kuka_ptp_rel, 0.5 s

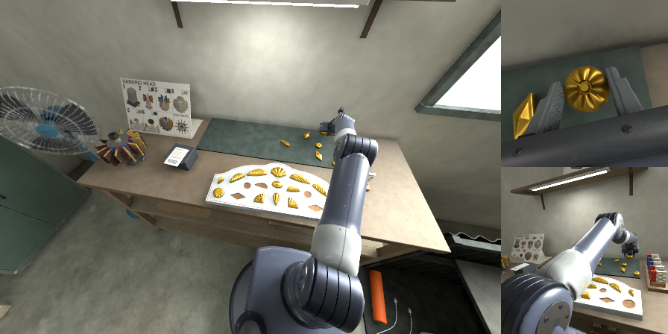R joints 11 79 26 20 36 150, 866 -113 60, 66 7 -74, 11 -99 0, 49. Torso joints 538. Base. Camera 17 168 707, 60 12 -79, 19 -98 0

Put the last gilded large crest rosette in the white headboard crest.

PTP_REL {A1 4.61, A2 -17.36, A3 31.22, A4 19.61, A5 -4.06, A6 -31.72}
GRIP(46.0)
